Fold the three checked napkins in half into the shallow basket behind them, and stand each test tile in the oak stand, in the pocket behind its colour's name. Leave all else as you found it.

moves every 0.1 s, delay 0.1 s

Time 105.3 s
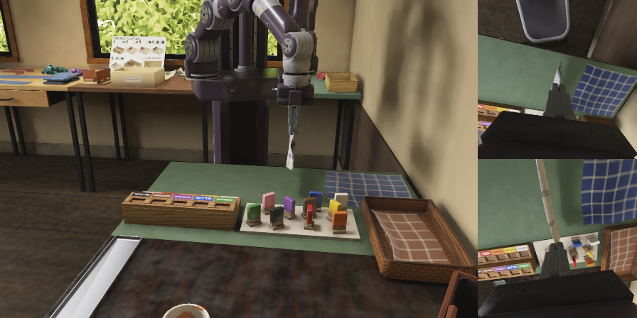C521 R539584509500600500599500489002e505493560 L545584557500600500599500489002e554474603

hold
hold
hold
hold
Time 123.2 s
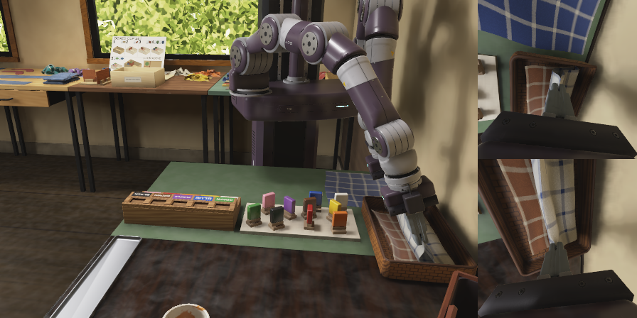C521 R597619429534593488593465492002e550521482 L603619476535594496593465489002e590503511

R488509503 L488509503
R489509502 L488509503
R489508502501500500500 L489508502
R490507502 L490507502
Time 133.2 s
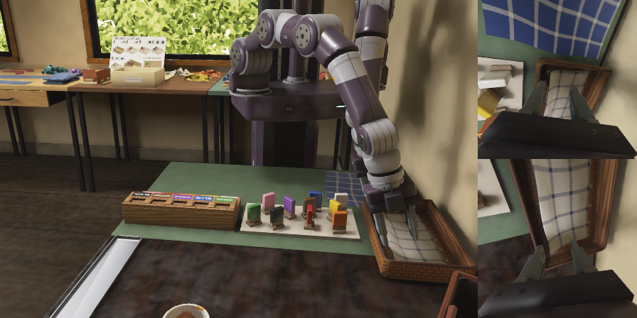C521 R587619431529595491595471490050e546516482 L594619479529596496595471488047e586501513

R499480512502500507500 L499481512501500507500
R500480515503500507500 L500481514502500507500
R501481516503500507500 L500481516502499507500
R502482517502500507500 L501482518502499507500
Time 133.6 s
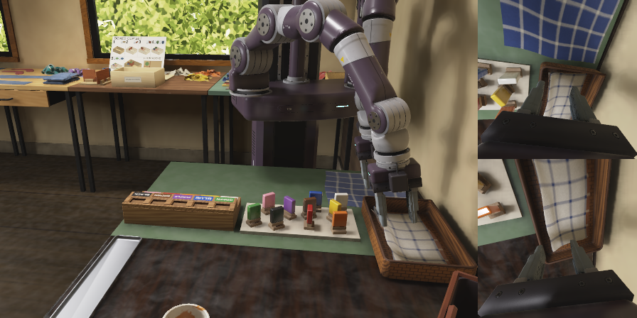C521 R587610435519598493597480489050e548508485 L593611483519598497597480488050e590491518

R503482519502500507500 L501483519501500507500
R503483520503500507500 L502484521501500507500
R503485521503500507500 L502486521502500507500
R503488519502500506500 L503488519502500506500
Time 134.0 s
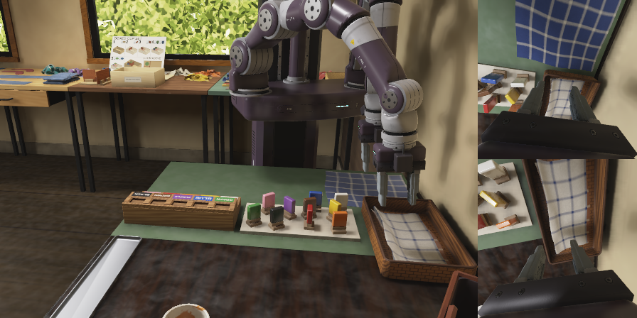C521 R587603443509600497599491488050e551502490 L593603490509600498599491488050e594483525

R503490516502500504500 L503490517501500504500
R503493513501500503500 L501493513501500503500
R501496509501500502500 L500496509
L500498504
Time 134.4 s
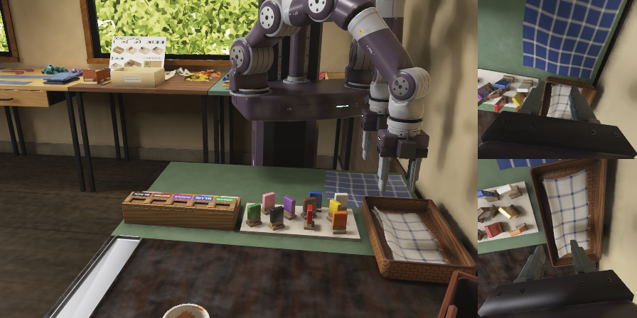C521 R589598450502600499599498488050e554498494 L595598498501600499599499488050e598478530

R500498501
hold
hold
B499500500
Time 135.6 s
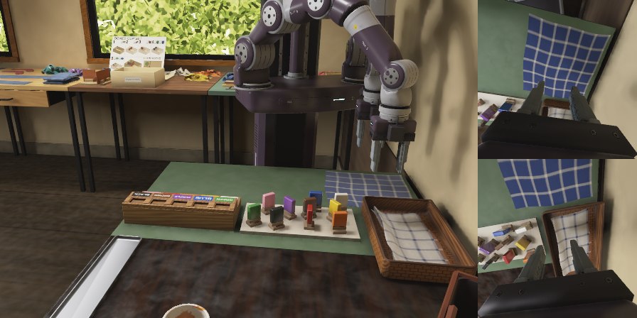C521 R592597475500600500599500488050e558498521 L598598522501600500599499488050e602477557

B455517500
L499499500 B465513500
B478508500
hold
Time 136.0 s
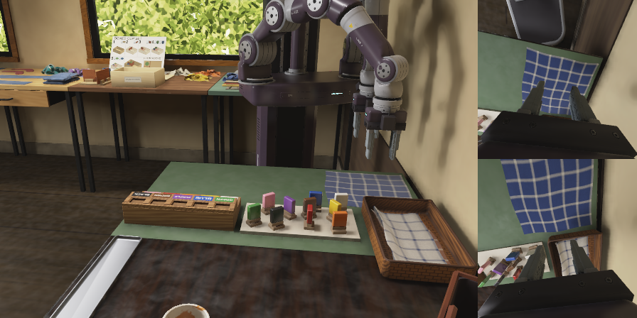C521 R596597499500600500599500488050e561498541 L602597546500600499599500488050e605477577

hold
hold
hold
hold
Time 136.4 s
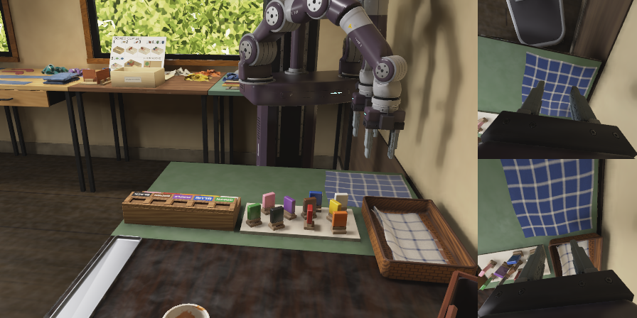C521 R596598500500600500599500488050e561498543 L602598547500600500599500488050e605477579

hold
hold
hold
R499504501 L500504501
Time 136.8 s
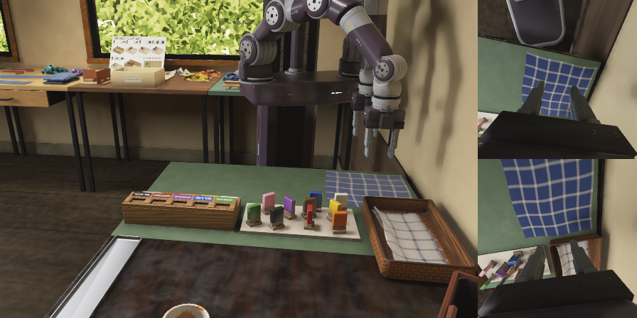C521 R596597501500600500599500488050e561498544 L602598548500600500599500488050e605477579

R499508502 L501509502
R500516502500501500500 L502516502500501500500
R500523502 L502522501
R499528502500501500500 L503527501500501500500
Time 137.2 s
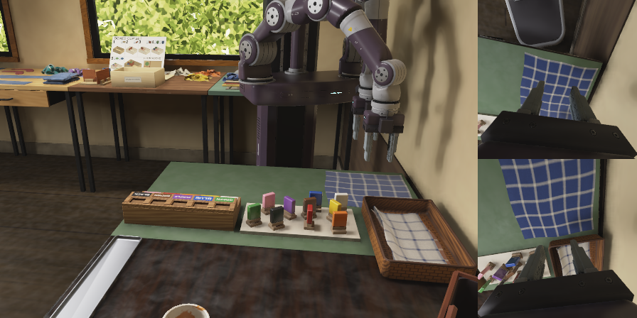C521 R596601501500600500599500487050e562500543 L603602548500600500599500487050e605480576

R499530502500502500500 L503529502500502500500
R499530502 L503530502499502500500
R499529502499502500500 L502529502
R499527501499502499500 L501526502499502500500
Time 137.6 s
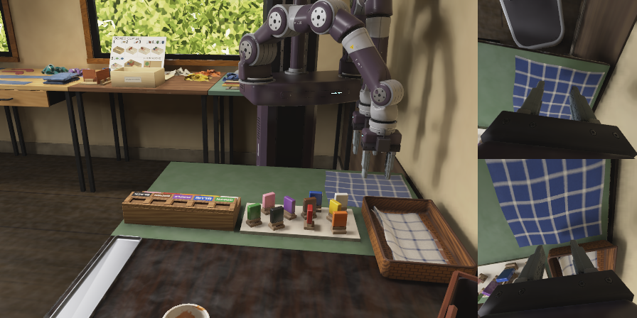C521 R596615501500600501599500485050e564509540 L604615549500600501599500485050e605490568

R499524501 L501523501
R499521501500501500500 L501521501
R499519502500502500500e501510498 L500519501500501500500e501518494
R500515501e502506497 L500515501e501516497
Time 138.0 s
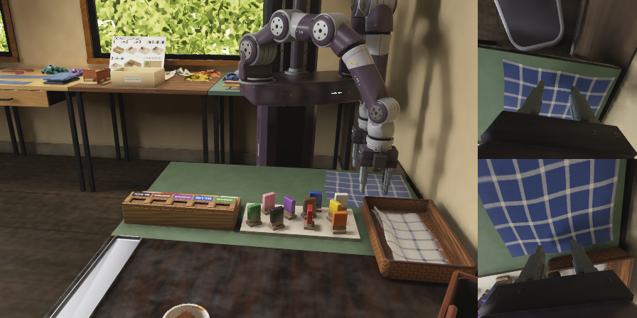C521 R596626502500600501599500483050e565518538 L605626549500600500599500483050e605499562

R500513501e502505497 L500512501e501513499
R500510500 L500510500e501511500
R500508500e500506498 L499508500e501509500
R499506501e501503498 L499506501e501507501
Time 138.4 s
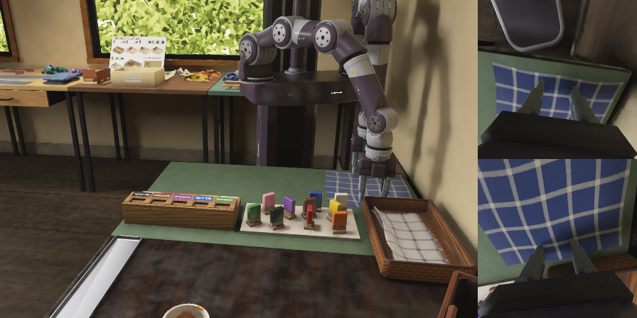C521 R596631502500600500598500482050e567522537 L605631549500600501598500482050e605506562

R499504501 L499504501e501505502
hold
R500502501 L500503501
hold
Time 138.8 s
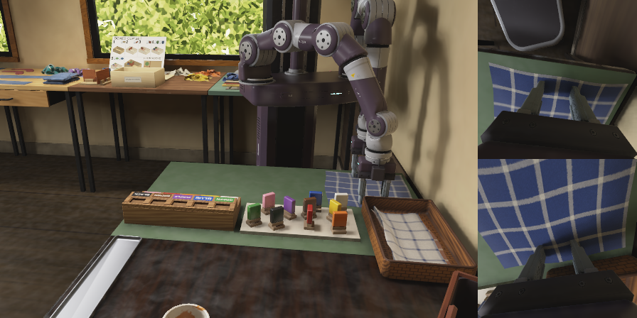C521 R596634502500600500598500482050e567523536 L605634549500600500598500482050e605507562

L500503501500500500500
hold
hold
R500502500500500500494 L500503501500500500494
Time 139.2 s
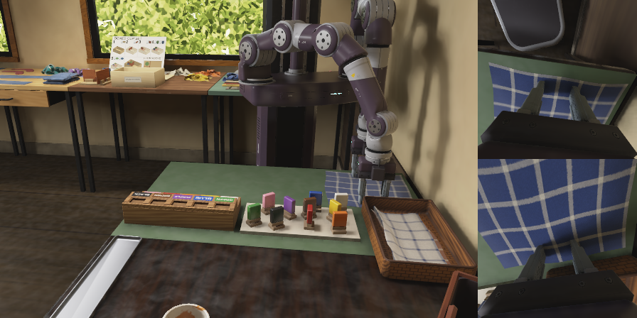C521 R596634502500600500598500482050e567523536 L605634549500600500598500482050e605507562

hold
R499502501 L500502501500500500490
hold
L500502501500500500509
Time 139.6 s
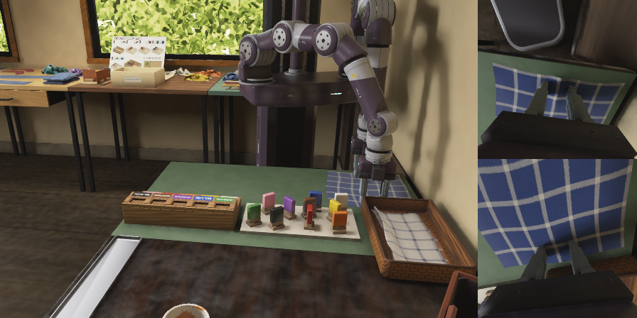C521 R596634502500600500598500482044e568523536 L605634549500600500598500482037e605507562

hold
hold
hold
R499502501500500500495 L500502501500500500494
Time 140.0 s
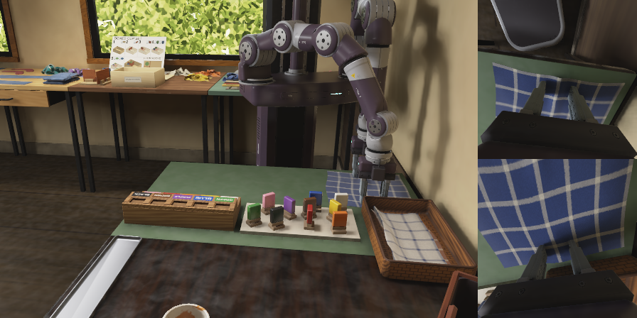C521 R596634502500600500598500482044e568523536 L605634549500600500598500482045e605507562

hold
hold
hold
R499502501500500500494 L500502501500500500495
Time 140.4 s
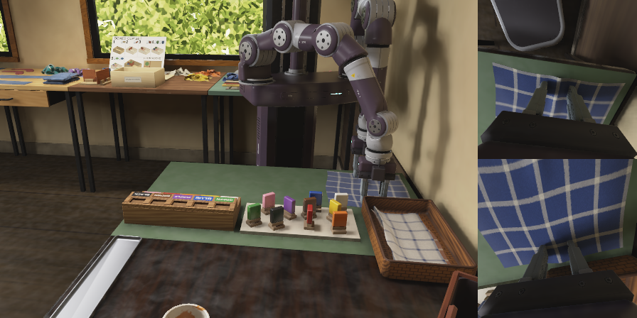C521 R596634502500600500598500482040e568523536 L605634549500600500598500482040e605507562

hold
R499502501500500500495 L499502501500500500494
hold
R499502501500500500494 L500502501500500500494
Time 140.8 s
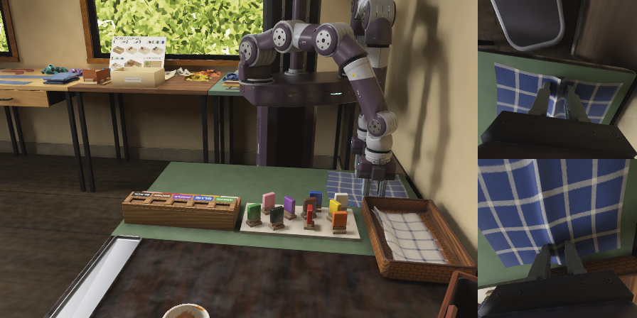C521 R596634502500600500598500482030e568523536 L605634549500600500598500482030e605507562

hold
R499502501500500500493 L500502501500500500493
hold
R500502501500500500494 L500502501500500500493
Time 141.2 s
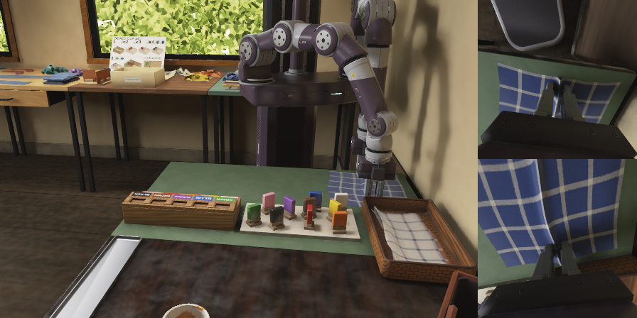C521 R596634502500600500598500482018e567523536 L605634549500600500598500482019e605507562

hold
R499502501
R499502501500500500495 L500502501500500500496
hold
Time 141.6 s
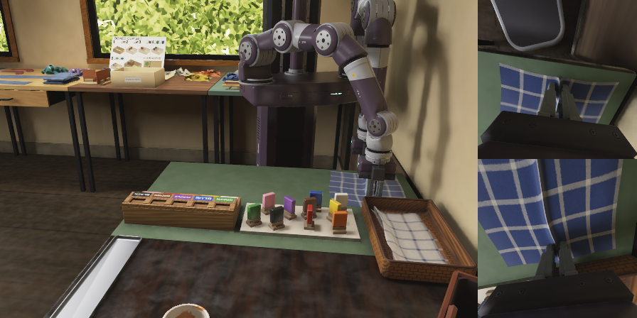C521 R596634502500600500598500482013e568523536 L605634549500600500598500482012e605507562

R499502501500500500495 L499502501500500500495
hold
hold
hold
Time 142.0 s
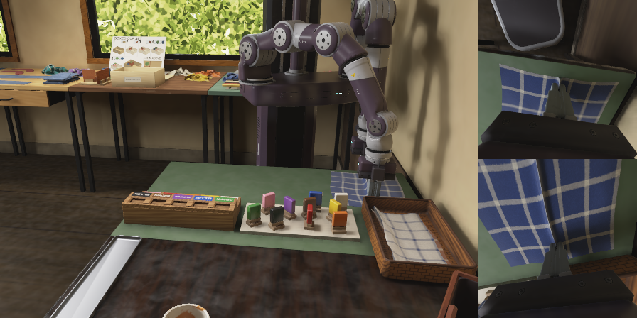C521 R596634502500600500598500482002e567523536 L605634549500600500598500483002e605507562

hold
hold
R499498501 L499499501
R499494501 L499494501
R500486501 L500486501
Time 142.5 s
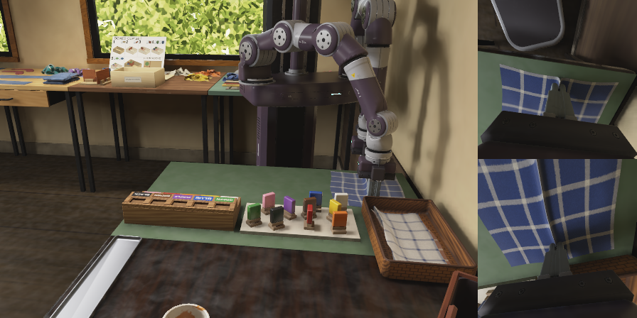C521 R596633502500600500598500482002e567522536 L605633549500600500598500483002e605507562

R500478501 L500479502e501483512
R499473501 L499474502
R499470501 L499470501
R500467500 L500468500
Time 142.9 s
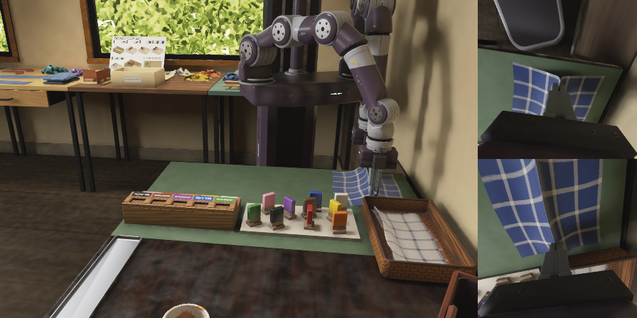C521 R596624502500600499598500482002e567515538 L605624549500600500598500482002e606500567

R500467500 L500468500
R500467500500499499500 L500468500500500498500
R501469500500499498500 L500469500500500497500
R501470499499499497500 L500470499500499496500
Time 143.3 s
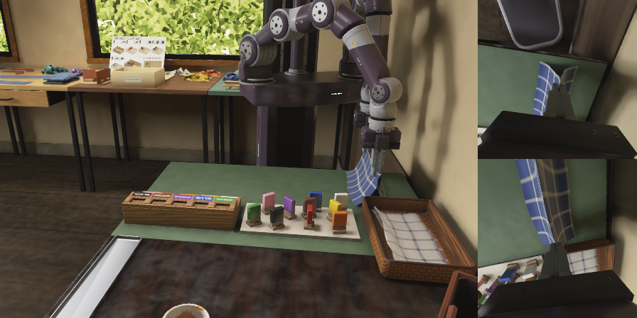C521 R596610502501600499598499483002e564505540 L605610549501600499598499482002e606489575

R501472499498498496500 L500472499500498495500
R502473498498498495500 L500474499500498495500
R503476498498499495500e495490503 L500476499500499494500e497485511
R504478497498498495500e493487506 L501478498499499494500e496487508
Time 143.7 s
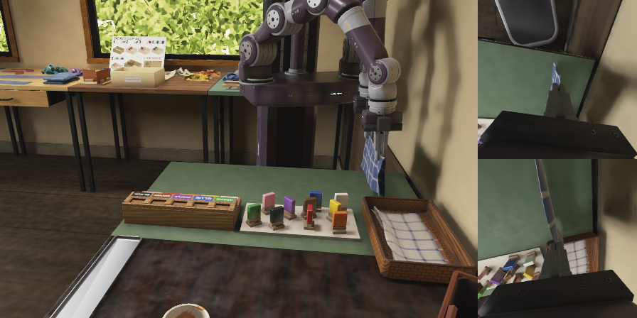C521 R597598501508600497599492485002e561496543 L605598548508600499599492485002e605481582

R504479497497498495500e493487506 L501480497499498494500e497489507
R504481496497498495500e494489504 L502481496500498494500e497490504
R504484496498499495500e495492503 L502484496500499495500e498493503
R505487495498499496500e497495501 L502487496499499496500e499495503
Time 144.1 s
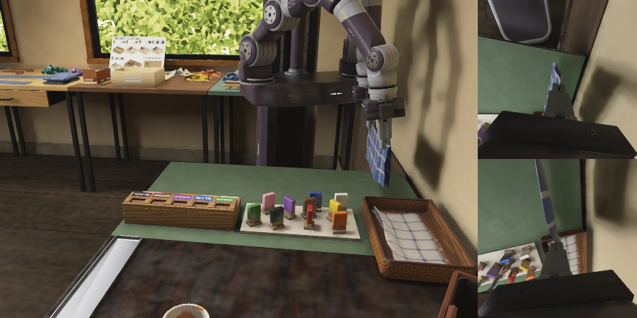C521 R599590499515599493598484488002e557490546 L606590546516599498598484487002e604475586

R505490495499499497500e498498501 L503490496499499497500
R504492496499499498500e499499500 L503493496
R503494497e500500500 L502495497500500499500
R502496497e501501499 L502496498
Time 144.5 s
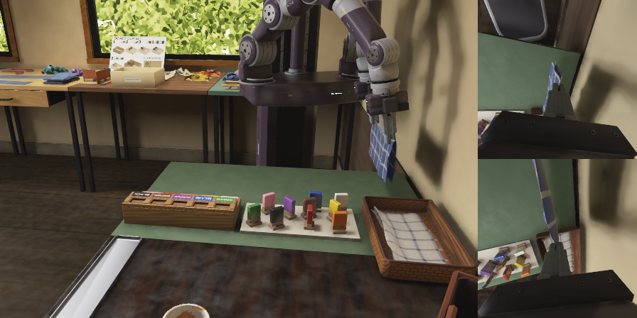C521 R601586497519598492598481489002e556489546 L607586544519598497597481488002e604473587

R501498499e501501499
R500498500e500500500 L500499500
Re500501500
hold
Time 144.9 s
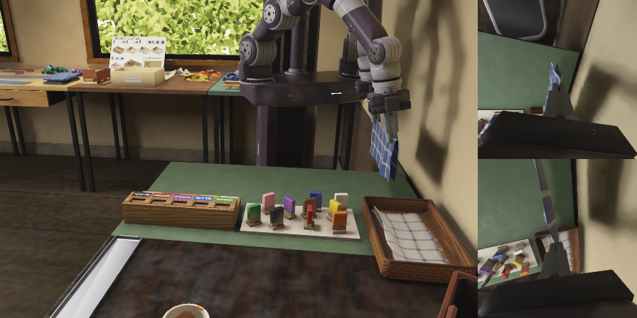C521 R602585496519598492598481489002e556489546 L608585544519598497597480488002e604473587

hold
hold
hold
B502499500
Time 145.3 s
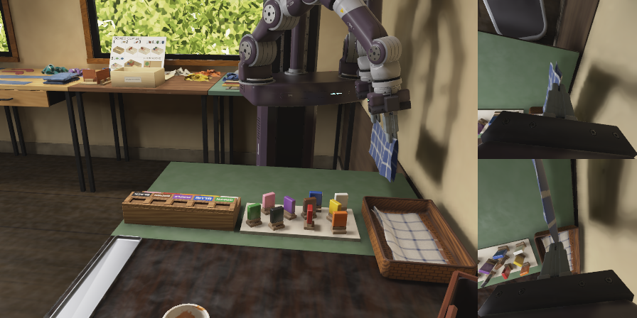C521 R602585496519598492598481489002e556489546 L608585544519598497597480488002e604473587

B510496500
B523492500
R499501497 B536487500
B546483500
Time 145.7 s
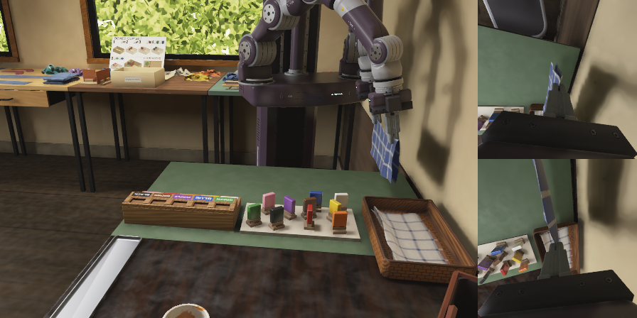C521 R601585490519598491598481490002e556489541 L607585538519598497597480488002e603473582

B554481500
B556480500
L500499501 B556480500
B550482500
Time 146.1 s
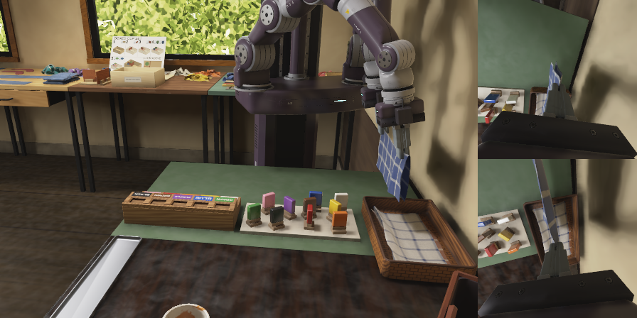C521 R598585464519598492598481489002e553489518 L603585512519598498597480488002e600473559

B542485500
B531488500
B518493500
hold
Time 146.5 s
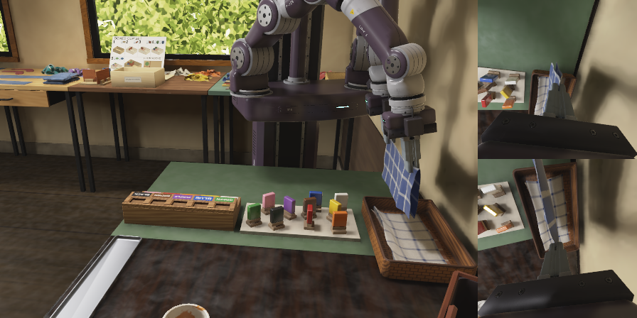C521 R595586447519598492598481489002e550488499 L601585495520598498597480488002e597473540

hold
hold
hold
hold
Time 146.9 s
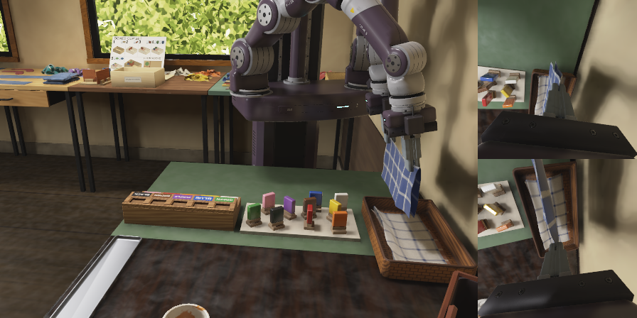C521 R595585447519598492598481489002e550489497 L601585495519598497597480488002e597473538

hold
hold
hold
hold
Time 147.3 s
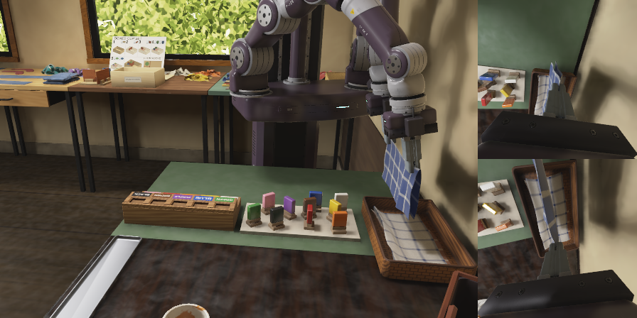C521 R595585447519598492598481489002e550489497 L601585494519598497597480488002e597473538

hold
hold
hold
R501499499 L501499499
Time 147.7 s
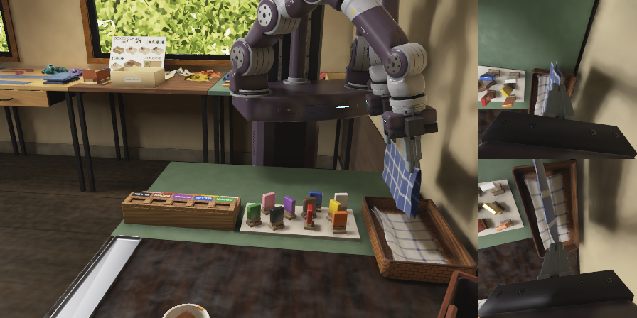C521 R595585447519598492598481489002e550489497 L601585494519598497597480488002e597473538

R502499497499500499500 L503499497500500499500
R504499493499500497500 L505499493500500497500
R506499490499500496500 L507499490499500496500
R509499487499499496500 L509499487499500496500
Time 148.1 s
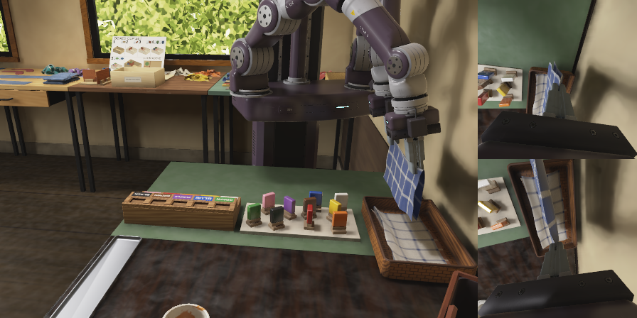C521 R597585444521597491597478489002e550490496 L603585492522598498597478488002e597474537

R511499486498499495500 L512499486499500495500
R512499485498500495500 L513499485499500495500
R513499485498500495500 L514499485499500495500
R513499486498500495500 L514499485499500495500
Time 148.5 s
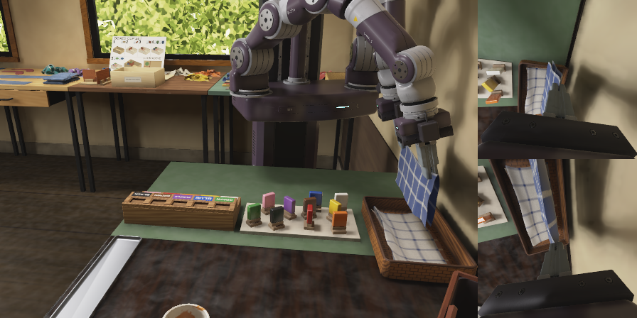C521 R602585438527596490595472491002e551494493 L608585486528596497595472488002e598476532

R512500487498500495500 L513500486499500495500
R511501488498500496500 L512501488499500496500
R511502489499500497500 L512502489499500497500
R511503491499500498500 L511503491499500498500
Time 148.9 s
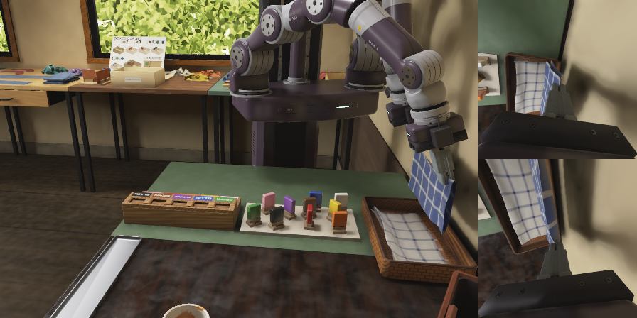C521 R607586432533594488594466491002e552499490 L614586480533594496594467488002e598479528

R509505492 L509505492499500498500
R508507494 L507507494
R506509496 L506509495
R504511497 L505510496
